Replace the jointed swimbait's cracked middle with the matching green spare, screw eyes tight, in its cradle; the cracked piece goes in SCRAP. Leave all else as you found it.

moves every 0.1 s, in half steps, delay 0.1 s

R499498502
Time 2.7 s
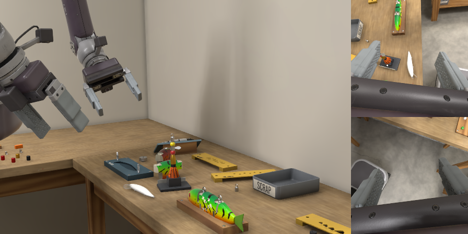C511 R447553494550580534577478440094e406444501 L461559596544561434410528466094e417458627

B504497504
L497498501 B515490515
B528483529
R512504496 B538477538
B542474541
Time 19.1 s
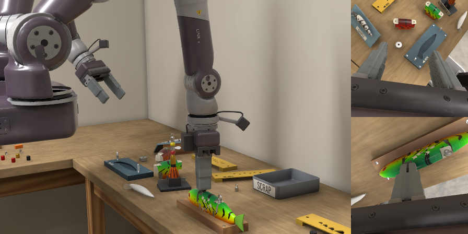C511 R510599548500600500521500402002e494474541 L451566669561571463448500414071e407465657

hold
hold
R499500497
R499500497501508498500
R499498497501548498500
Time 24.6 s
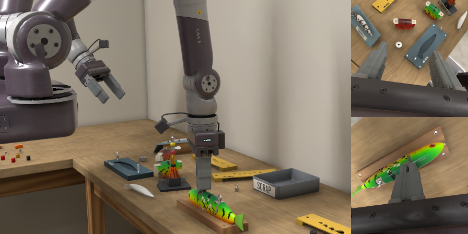C511 R510599548501600500476500597002e493474541 L450566669561571463448500414071e407465657

R496498499500390500500
R497498497500392500500
R499498497499390502500
R499498497499390502500
R499498497500390500500
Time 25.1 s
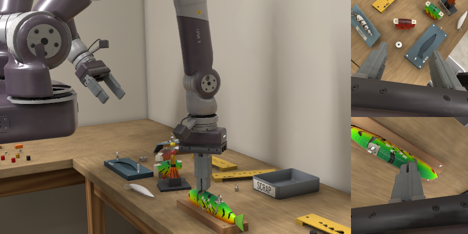C511 R510599549500600500402500517002e493474541 L450566669561571463448500414071e407465657

R499498497500390500500
R499498497500392500500
R499498497500392500500
R499498497500392500500
R499498497500390500500
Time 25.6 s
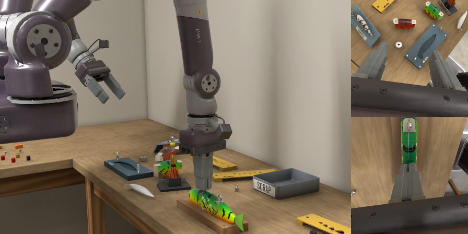C511 R510599548500600500428500431002e493474541 L451566669561571463448500414071e407465657

R499498497500392500500
R499498497500392500500
R499498497502398501500
R498498499502436501500
R498498499500478500500
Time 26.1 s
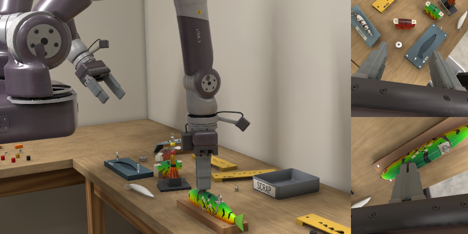C511 R510599548500600500517500401002e493474541 L451566669561571463448500414071e407465657

R499498497500496500500
hold
hold
R499498497500500500520
hold
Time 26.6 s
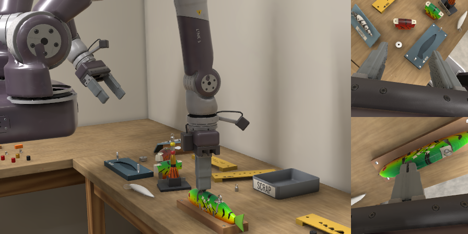C511 R510599548500600500521500402014e493474541 L451566669561571463448500414071e407465657

hold
hold
R501500498501508498500
R499500497501544498500
R498498499500582500500
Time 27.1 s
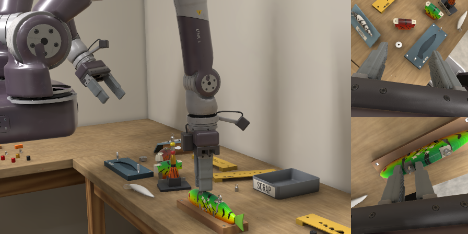C511 R510599548501600500506500400022e493474541 L451566669561571463448500414071e407465657

R498498499500598500500
R499500497500600500500
R499500497500600500500
R499498497500600500500
R499498497500600500500
